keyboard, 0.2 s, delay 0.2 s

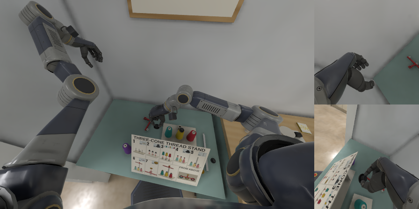R -4 517 270, -1 97 -22, -96 5 27, 8, tips 16 29 124, 16 59 126, 7 44 65, -10 43 57, -22 41 52. L -337 305 538, 3 100 -5, -41 -3 -91, 50, tips 15 -15 124, 21 -79 126, 4 -79 125, -12 -80 122, -27 -82 109. Base. Camera 822, 0 78 62, 100 0 0

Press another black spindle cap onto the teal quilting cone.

R> d29 f29 w18 i6 q5 x8
